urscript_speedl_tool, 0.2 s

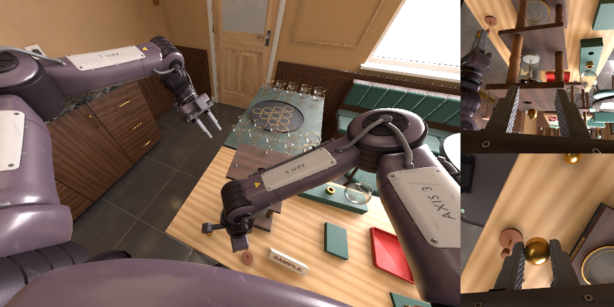R 20 609 133, 0 100 0, -19 0 98, 27. L -60 358 411, 57 71 -41, 59 0 81, 40. Base. Head 11 49. Camera 745, 0 76 65, 100 0 0

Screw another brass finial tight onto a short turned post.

speedl(in_tool([-0.030, 0.023, -0.238, -0.01, 0.01, -0.35]), a=5) # right
rq_move(255) # right
speedl(in_tool([0.000, 0.000, 0.000, 0.00, 0.00, 0.00]), a=5) # left
rq_move(163) # left
set_base([0.000, 0.000, 0.00])
set_head([0.00, 0.00])
